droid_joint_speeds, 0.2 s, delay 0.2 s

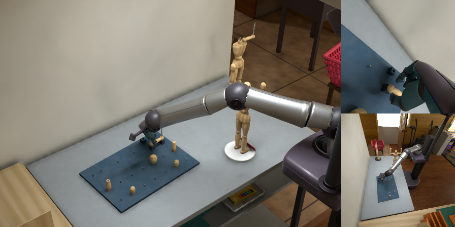R joints -37 81 -1 38 -46 52 63, 690 337 64, -3 -30 -95, 100 -9 0, 16, tips 15 25 124, 16 69 126, 7 44 74, -10 40 66, -21 39 59. Torso joints 689. Base. Camera -703 1328 1517, 62 -49 -61, -62 -79 0

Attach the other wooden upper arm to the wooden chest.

[-0.01, 0.01, -0.01, -0.01, -0.01, 0.01, 0.01, 0.83, 0.000, 0.000, 0.000, 0.000, 0.000, 0.000, 0.000, 0.000, 0.000, 0.000, 0.000, 0.000, 0.000, 0.000, 0.000, 0.000, 0.000, 0.000, 0.00]
